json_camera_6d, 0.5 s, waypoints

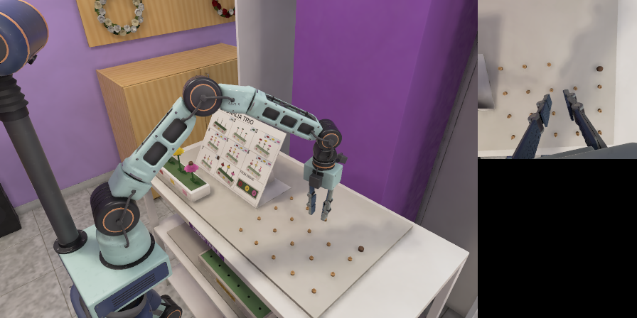R 254 165 1034, 6 83 56, 77 32 -56, 31. Base. Camera 819, -4 -85 -53
{"arm": {"position": [0.254, 0.165, 1.034], "rotation": [0.640, -0.462, 0.614, 0.766, 0.323, -0.556], "gripper": 0.031}, "base": [0.000, 0.000, 0.000]}

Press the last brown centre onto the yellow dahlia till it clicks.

{"arm": {"position": [0.384, 0.242, 0.997], "rotation": [0.635, -0.434, 0.639, 0.771, 0.311, -0.555], "gripper": 0.031}, "base": [0.000, 0.000, 0.000]}
